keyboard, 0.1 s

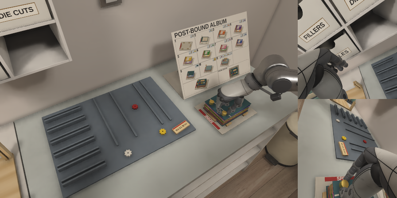R 297 624 502, 1 100 -1, -100 1 5, 6, tips 16 34 134, 17 64 135, 7 48 70, -11 45 62. L -336 307 265, 0 100 0, 65 0 -76, 104, tips 9 10 133, 25 -112 135, 7 -113 135, -11 -113 131. Base. Camera 1473, 0 74 67, 100 0 0

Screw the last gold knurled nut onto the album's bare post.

R> f1 e11 x6 middle 0 1 -1
